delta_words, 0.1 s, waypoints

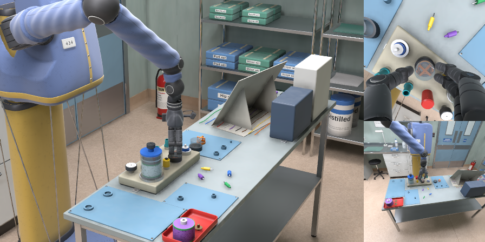R -31 996 2125, 0 100 0, 5 0 -100, 50, tips 0 -37 177, 15 35 178, -15 35 178. Base. Camera 1052, 0 38 92, 100 0 0

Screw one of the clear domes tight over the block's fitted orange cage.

R right 1 away 1 tipaway 0 close 2t500502500i500499500m500498500 B500499500
